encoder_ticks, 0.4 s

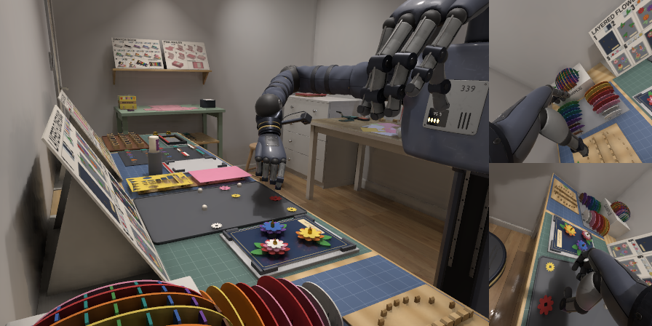R joints 92 75 -106 121 98 -42 -25, 432 -232 57, 1 0 -100, 44 90 1, 22, tips 16 21 106, 17 72 108, 6 43 75, -9 41 66, -21 39 60. L joints 77 33 -35 103 51 -115 40, 563 206 315, 0 0 -100, -100 0 0, 96, tips 15 12 123, 21 -106 124, 4 -106 125, -13 -107 122, -28 -104 102. Torso joints 643. Base. Camera 896 445 345, -46 -85 -26, -88 48 2
3091,2901,845,3423,3161,1565,1759,22,16,21,106,17,72,108,6,43,75,-9,41,66,-21,39,60,2925,2420,1655,3216,2633,734,2507,96,15,12,123,21,-106,124,4,-106,125,-13,-107,122,-28,-104,102,643,0,0,2048

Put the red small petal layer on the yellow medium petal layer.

3046,2962,831,3377,3310,1525,1442,22,16,21,106,16,72,107,6,43,74,-9,41,66,-21,39,60,2920,2422,1655,3219,2632,737,2508,96,15,12,123,21,-106,124,4,-106,125,-13,-107,122,-28,-104,102,646,0,0,2048
